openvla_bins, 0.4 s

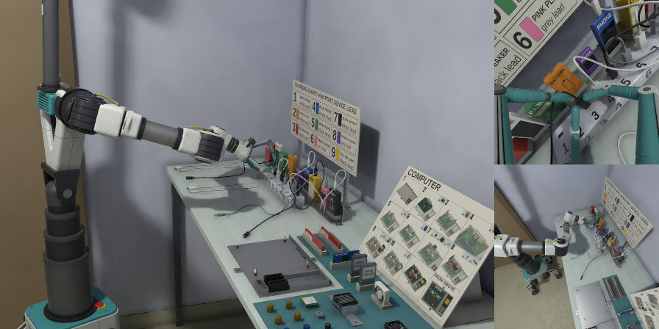R 131 20 2325, 87 44 24, -43 90 -10, 21, tips 0 -18 168, 16 9 167, -13 5 165. Base. Camera 796, 1 -95 -31

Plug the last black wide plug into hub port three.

121 124 126 128 128 128 42 128 128 128 127 127 128 127 130 129 128 128 128
